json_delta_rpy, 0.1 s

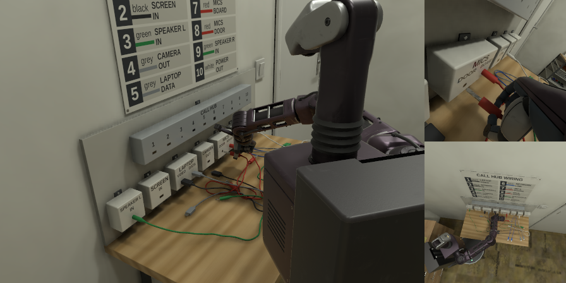R 666 -34 917, 15 19 -97, 80 -61 0, 4, tips 15 27 90, 15 49 91, 5 38 53, -9 36 47, -18 35 43. Base. Camera -316 246 1422, 90 -17 -40, -21 -98 -5

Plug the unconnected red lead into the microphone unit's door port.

{"arm": {"position": {"x": 2.9, "y": 1.2, "z": 0.1}, "rotation": {"roll": 0.1, "pitch": 0.1, "yaw": -1.5}, "grip": 0.00}}
